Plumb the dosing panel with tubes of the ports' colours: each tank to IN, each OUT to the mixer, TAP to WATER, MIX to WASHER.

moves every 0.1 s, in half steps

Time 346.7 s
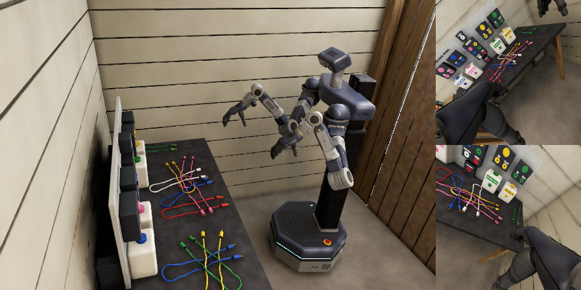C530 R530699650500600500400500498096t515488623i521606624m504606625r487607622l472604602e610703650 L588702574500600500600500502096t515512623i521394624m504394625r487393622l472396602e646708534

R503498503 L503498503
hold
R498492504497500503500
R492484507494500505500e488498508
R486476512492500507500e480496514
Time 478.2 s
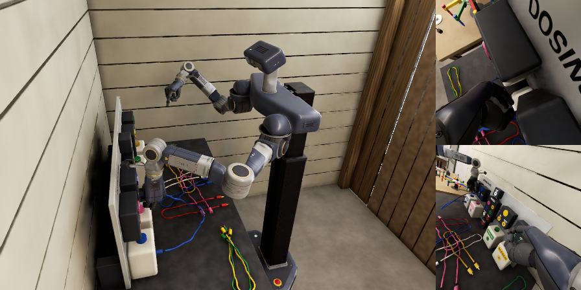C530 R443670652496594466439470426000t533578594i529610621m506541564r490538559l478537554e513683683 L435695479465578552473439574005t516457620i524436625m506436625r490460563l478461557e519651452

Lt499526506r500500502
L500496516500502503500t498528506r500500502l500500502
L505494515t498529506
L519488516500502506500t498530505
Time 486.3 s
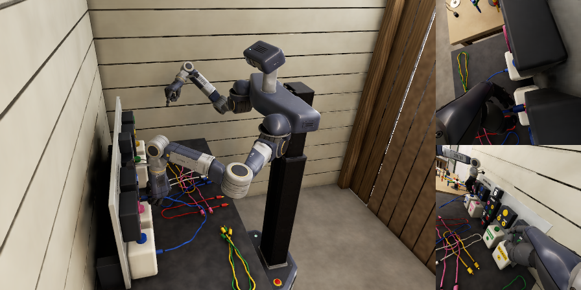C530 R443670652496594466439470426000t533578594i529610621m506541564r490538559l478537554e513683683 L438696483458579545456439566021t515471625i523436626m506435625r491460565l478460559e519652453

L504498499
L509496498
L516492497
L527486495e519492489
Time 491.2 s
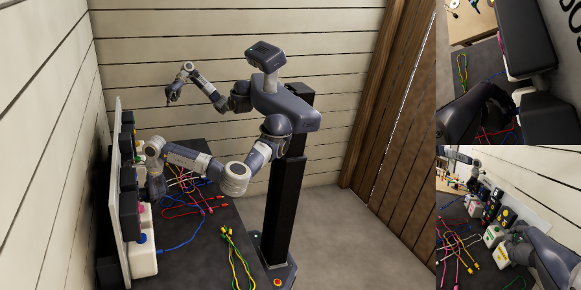C530 R443670652496594466439470426000t533578594i529610621m506541564r490538559l478537554e513683683 L436695481459579545456439566002t506463623i525446626m506445626r490460563l478460557e517651454

L485502505
hold
hold
L481504506
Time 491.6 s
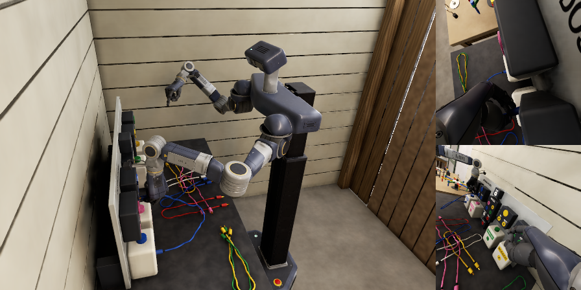C530 R443670652496594466439470426000t533578594i529610621m506541564r490538559l478537554e513683683 L436695482458579545456439566002t506463623i525446626m506445626r490460563l478460557e517651454

L475504508
L467506510
L461508513
L459510514
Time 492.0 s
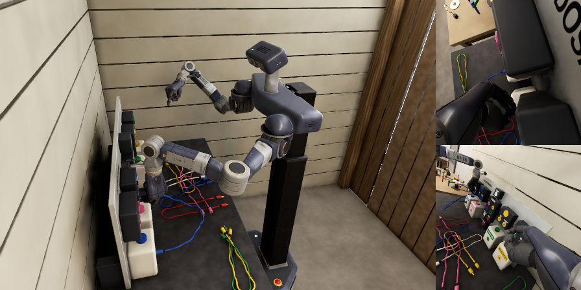C530 R444669652495594466440470426000t533578594i529610621m506541564r490538559l478537554e512683683 L435695482459579545455439566002t503461622i525445626m506444626r490460563l478460557e515651456

L458510515t512493500i497508498l501500499e477496517
L458510515t512492499i497509497m500509497r500499499
hold
Lt513491499i497512496m500512496
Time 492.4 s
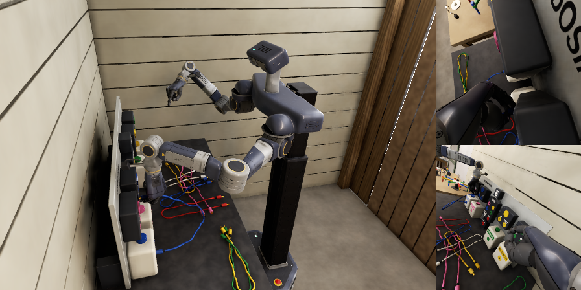C530 R445669652495594466440470426000t533578594i529610621m506541564r490538559l478537554e512683683 L434695482459580545455440566001t503459621i525443627m506442626r490459563l479460556e514650456

hold
L459512514t513490498i496513496r500500499l500500499
L464512513t513489497i496514495m499514495
L471510512t514488497r499500498
L482510513t514487496i496515494m499515494l500499499
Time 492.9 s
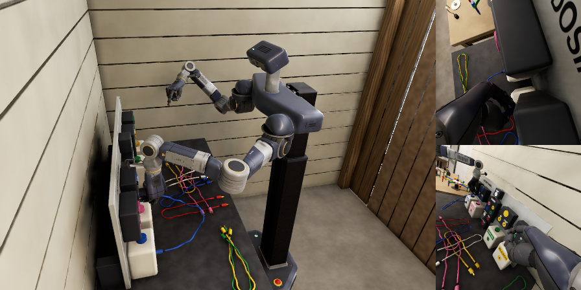C530 R444669652495594466439470426000t533578594i529610621m506541564r490538559l478537554e512683683 L434695482459580545455440566001t502459621i525444627m505442627r490459561l479460555e514650456

L496508511t514485496
L508506512
L518504511t514482494i496515494m500515493r500499499l500500499
L520502512t513483495i496513495m500513494
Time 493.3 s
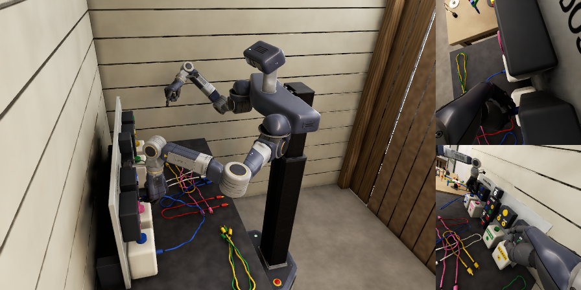C530 R442670652496594466439471426000t533578594i529610621m506541564r490538559l478537554e513683683 L436695482457579545456439566000t506461623i525446626m505445626r490459560l478459555e518651453

L516502513t510492497i498505497m500505496r500500502l500500501
Lt507503500i500494499m501495498l500500503
L508502509t505508501i501490500m501491500l501501505
Lt504509502i500490500m501490501r500500502l501502503
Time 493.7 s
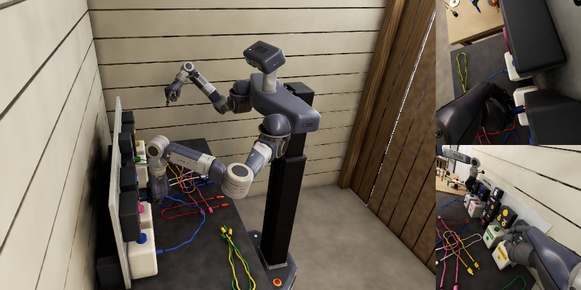C530 R443670652496594466439470426000t533578594i529610621m506541564r490538559l478537554e513683683 L438695483457578545457438566007t514464623i524442625m506442624r490459562l478460557e519652452

Lt502508501i499493500m500493501r500500502l501501503
Lt501503500i499498500m500498500r500500502
Lt499500500r500500502
hold
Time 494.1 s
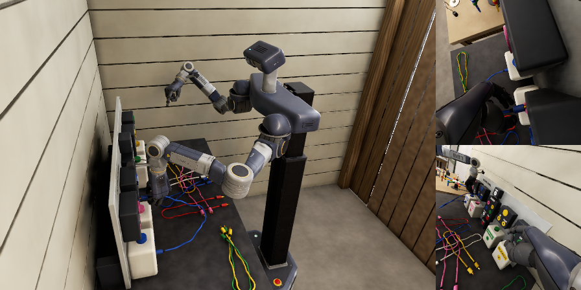C530 R443670652496594466439470426000t533578594i529610621m506541564r490538559l478537554e513683683 L438696483458578545457438566020t515471624i523436625m507436625r490459564l479461560e519652452

Lr500500501
L504498499r500501501
L511494498
L520490496e510490494
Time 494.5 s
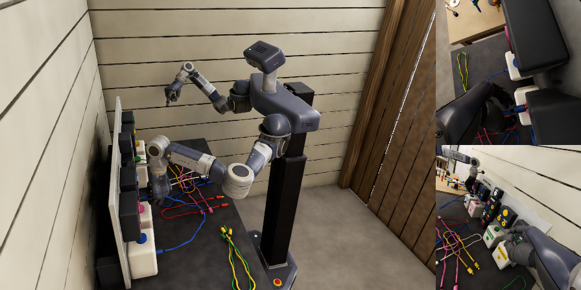C530 R443670652496594466439470426000t533578594i529610621m506541564r490538559l478537554e513683683 L439695483458578545457439566019t515470625i523436625m507436625r490460566l479461560e520652452

L530484495
L536482496
L533484495
L521490497
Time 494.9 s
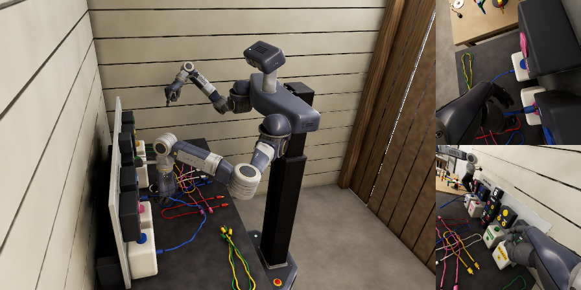C530 R443670652496594466439470426000t533578594i529610621m506541564r490538559l478537554e513683683 L445692482457578545457438566019t515470625i523436625m507436625r490460566l479461560e525650449

L510496499
hold
hold
hold
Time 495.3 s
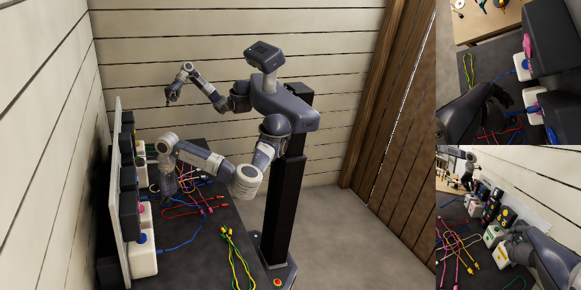C530 R443670652496594466439470426000t533578594i529610621m506541564r490538559l478537554e513683683 L446691482457578545457438566019t515470625i523436625m507436625r490460566l479461560e526650449

L497502500t500499500i500501500m500501500
L490506501t500498500
L483510504t501492498i500503499m500503499r500500499l500500499
L478514505t500499500i500501500m500501500r500500501
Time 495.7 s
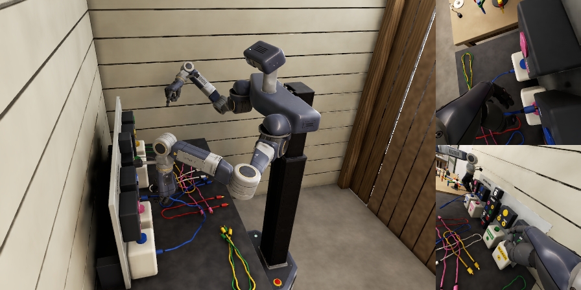C530 R443670652496594466439470426000t533578594i529610621m506541564r490538559l478537554e513683683 L444693482458578545457438566015t515468624i523437625m507437625r490460566l479461560e524651450

L480514504r500500501
L484510503r500500501
L490506501
L496504501500500500500
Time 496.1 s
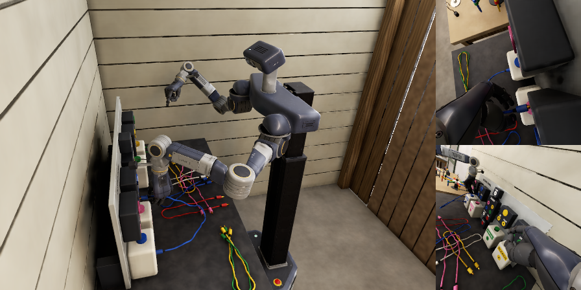C530 R443670652496594466439470426000t533578594i529610621m506541564r490538559l478537554e513683683 L439695483458578545456439566015t515468625i523438625m507438625r490460566l478461559e521652452

L498500501l500500501
hold
hold
Lt500495500i500504500m500504500
